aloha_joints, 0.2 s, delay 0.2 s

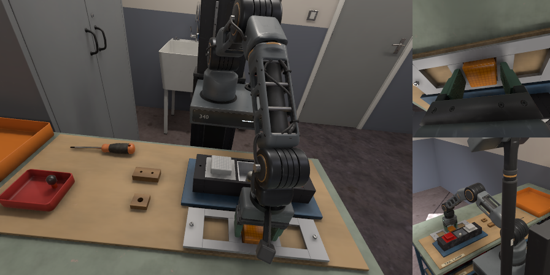R joints -10 56 74 0 50 10, 612 102 34, 0 0 -100, 1 -100 0, 70. Torso joints 559. Base. Camera 880 -28 461, -81 0 -58, -7 99 8
[-0.183, 0.974, 1.290, -0.004, 0.874, 0.180, 0.75, 0.559, 0.000, 0.000, 0.000]

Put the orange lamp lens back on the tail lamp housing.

[-0.183, 0.975, 1.289, -0.004, 0.874, 0.180, 0.66, 0.559, 0.000, 0.000, 0.000]
